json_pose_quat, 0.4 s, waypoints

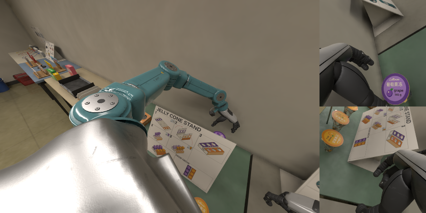R 411 -79 233, 2 -14 -99, -12 98 -14, 42, tips 15 8 118, 15 86 118, 6 44 74. L 574 249 170, -1 0 -100, -68 74 1, 92, tips 15 7 124, 21 -100 125, 4 -100 125. Base. Head 64 42. Camera 77 74 681, 32 66 -67, 90 -44 0
{"right": {"position": [0.411, -0.079, 0.233], "rotation": [0.005, -0.060, 0.996, -0.069], "gripper": 0.042, "thumb": [0.015, 0.008, 0.118], "index": [0.015, 0.086, 0.118], "middle": [0.006, 0.044, 0.074]}, "left": {"position": [0.574, 0.249, 0.170], "rotation": [0.005, 0.364, -0.932, -0.004], "gripper": 0.092, "thumb": [0.015, 0.007, 0.124], "index": [0.021, -0.100, 0.125], "middle": [0.004, -0.100, 0.125]}, "base": [0.000, 0.000, 0.000], "head": [1.115, 0.741]}

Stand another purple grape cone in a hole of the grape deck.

{"right": {"middle": [0.006, 0.044, 0.075]}, "left": {"position": [0.579, 0.242, 0.109], "rotation": [-0.001, 0.360, -0.933, -0.004], "thumb": [0.015, 0.005, 0.124], "index": [0.021, -0.099, 0.125], "middle": [0.004, -0.099, 0.125]}}
